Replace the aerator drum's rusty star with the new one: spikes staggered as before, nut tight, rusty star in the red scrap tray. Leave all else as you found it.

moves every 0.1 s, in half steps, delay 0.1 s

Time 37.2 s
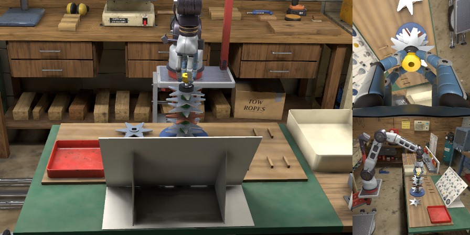C528 R513643600500600500524500597016t520485646i518517645m482516645r482485645e515549689

R500494500t498516492i501476489m501477489r501522489
R500478500500502500500t499519491i501473487m501474487r501525487
R506462501498508501500t499521490i501471485m501471485r501528485
R522462500500528500500t499515494i501479491m501479491r501520491
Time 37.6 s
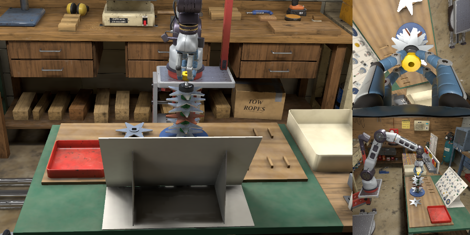C528 R513639601500600500526500597016t520484646i518517645m482516645r482485645e515548691

R539472498500550500500i501479491m501480491r501520492
R553490496502568499500i501479491m501480491r501520492
R561504498500578500500t498517492i501476489m501477489r501523489
R565516497502582499500t498519491i501473487m501474487r501526487
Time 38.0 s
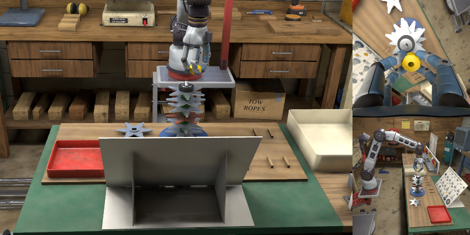C528 R521635600500600500559500581016t520484646i518517645m482516646r482485646e518548691

R567518499502584499500t498521489i501471485m501471485r501529485
R565528497502584499500t498521490i501471486m501472485r501528486
R565538497500584500500i501471486m501472485r501528486
R567546499500584500500i501471485m501471485r501528485
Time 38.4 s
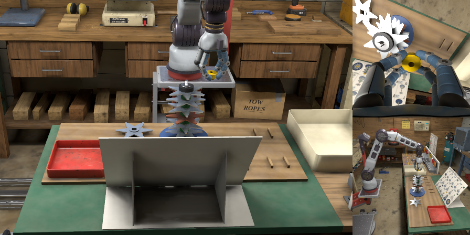C528 R535640600500600500594500534016t520485645i518517645m482516645r482485645e522549689

R564554498499584498500i501471485m501471485r501528485
R557574498501574497500i501471485m501471485r501528486
R548594499502562499500i501471485m501471485r501527486
R533608499500542500500i501471485m501471485r501527486
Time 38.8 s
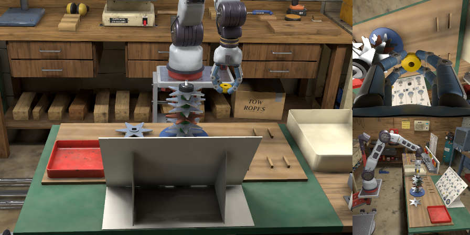C528 R547654599500600500598500479016t520485645i518517645m482516645r482485645e528552684

R519610499500526500500i501471485m501471485r501527486
R510612501499516498500i501471485m501471485r501528486
R510614501499512498500i502471485m502471485r502528486
R508610502499510498500i502471485m502471485r502528486
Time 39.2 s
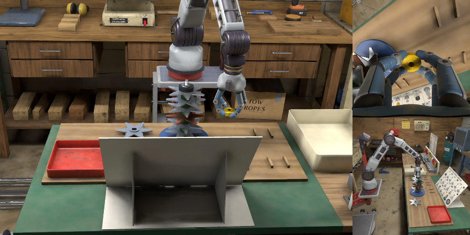C528 R552677599500600500592500461016t520485645i518517645m482516645r482485645e532558674

R507606500500510500500i502471485m502471485r502527486
R503584501i502471485m502471485r502527486
R501560502498504501500i502471485m502471485r502527486
R500534500i502471485m502471485r502527486
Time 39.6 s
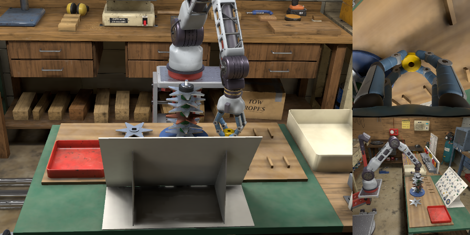C528 R553697599500600501590500456016t520485645i518517645m482516645r482485645e535567664

R502518499t498517492i502475488m502476488r502523489
R500508500t498514494i502480491m502480491r502518492
Rt499510496i501485495m501486494r501513495
Rt500503499i500495499m500495499r500504499
